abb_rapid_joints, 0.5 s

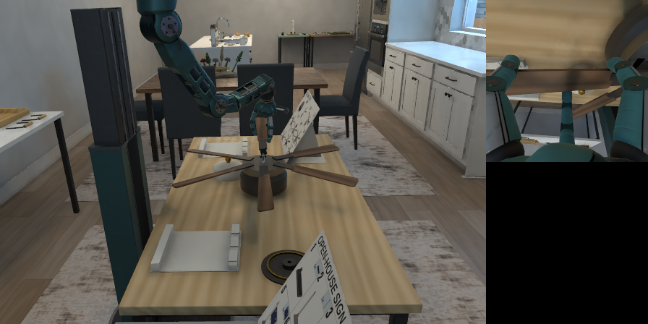R joints -43 27 79 23 -75 166, 383 379 183, -25 5 -97, -46 -89 7, 104, tips 0 -87 150, 67 39 153, -14 8 155. Torso joints 781. Base. Camera 398 -1327 723, -5 93 -37, 100 4 -3
MoveAbsJ [-42.9,27.1,78.8,22.7,-75.2,166.1], vmax, fine, tool0;
g_MoveTo 104.1;
Set_thumb [0.0,-86.7,150.2];
Set_index [67.5,39.0,152.9];
Set_middle [-14.2,8.2,154.9];
Set_torso [781.3];
Set_base [0.0,0.0,0.0];

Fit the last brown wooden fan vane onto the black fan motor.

MoveAbsJ [-42.5,27.6,76.5,23.2,-74.2,166.5], vmax, fine, tool0;
g_MoveTo 89.3;
Set_thumb [0.0,-84.3,151.1];
Set_index [63.5,36.8,154.4];
Set_middle [-2.6,1.6,149.4];
